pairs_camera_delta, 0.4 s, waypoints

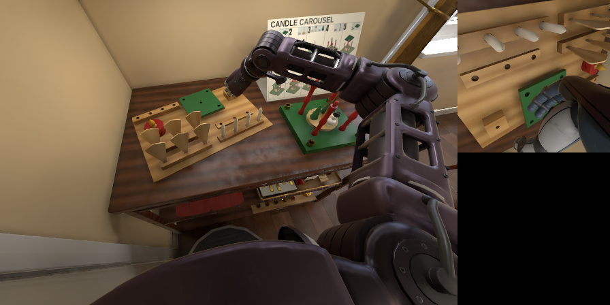R 39 -236 553, 3 -42 91, -69 65 33, 35, tips 13 16 105, 18 63 106, 4 63 105, -10 64 102, -23 65 92. Base. Camera 486, 0 -54 -84

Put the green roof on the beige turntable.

position x=-56 y=+20 z=+35 rotation rx=-4.7 ry=+0.8 rz=-28.1 grip=+1 thumb thumb_x=+0 thumb_y=-1 thumb_z=+0 index index_x=+0 index_y=+1 index_z=+0 middle middle_x=+0 middle_y=-1 middle_z=+0 ring ring_x=+0 ring_y=+0 ring_z=+0 little little_x=+0 little_y=+0 little_z=+0 | base forward=+0 left=+0 turn_left=+0.0
